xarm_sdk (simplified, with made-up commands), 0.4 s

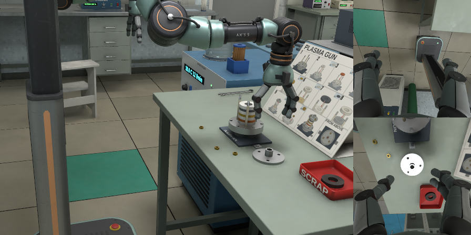R 497 -455 141, 0 1 -100, 100 -2 0, 77, tips 0 -47 145, 12 47 146, -12 47 147. L 276 289 225, 0 0 -100, 0 -100 0, 126, tips 0 75 145, 12 -74 147, -12 -74 147. Base. Camera -148 -1393 554, 32 87 -37, 94 -33 4
right.set_servo_cartesian([497.1, -454.9, 140.6, -179.8, -0.4, 89.1])
right.set_gripper_position(518)
right.move_thumb(0.0, -47.3, 145.4)
right.move_index(11.5, 46.7, 146.4)
right.move_middle(-11.5, 46.7, 146.8)
left.set_servo_cartesian([275.8, 289.3, 225.1, 180.0, 0.2, -0.1])
left.set_gripper_position(850)
left.move_thumb(0.0, 75.1, 145.5)
left.move_index(11.5, -74.1, 146.5)
left.move_middle(-11.5, -74.1, 146.5)
base.move(0.0, 0.0, 0.0)

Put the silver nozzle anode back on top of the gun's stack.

right.set_servo_cartesian([496.5, -465.0, 75.1, -179.9, -0.1, 89.1])
right.set_gripper_position(520)
right.move_thumb(0.0, -47.8, 145.3)
right.move_index(11.5, 46.5, 146.5)
right.move_middle(-11.5, 46.8, 146.8)
left.set_servo_cartesian([276.0, 290.1, 224.8, 180.0, 0.3, -0.1])
base.move(0.0, 0.1, 0.0)
